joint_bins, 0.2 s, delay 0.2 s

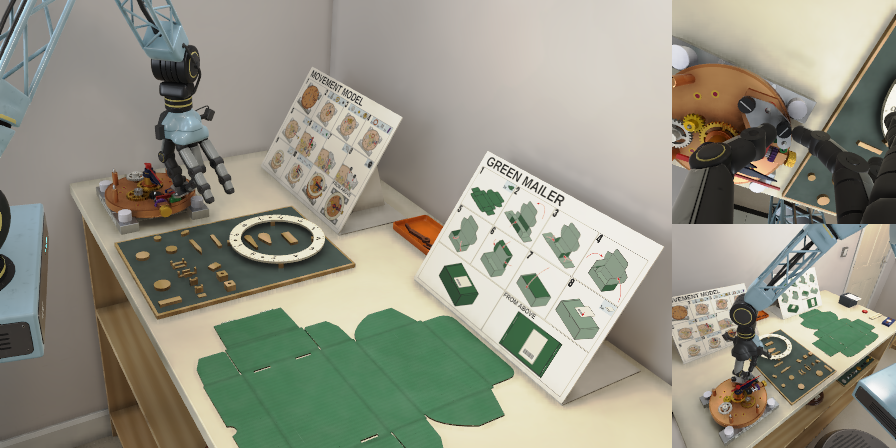R joints -45 35 10 106 -9 39 117, 457 511 87, 1 1 -100, 55 -84 0, 17, tips 0 -21 176, 30 118 162, 0 20 178, -30 118 163. Torso joints 524. Base. Camera 290 -1027 804, 29 83 -47, 95 -31 5

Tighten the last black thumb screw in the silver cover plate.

143 131 147 128 111 131 64 28 128 132 128 128 133 124 128 126 128 128 134 123 128 128 128 128
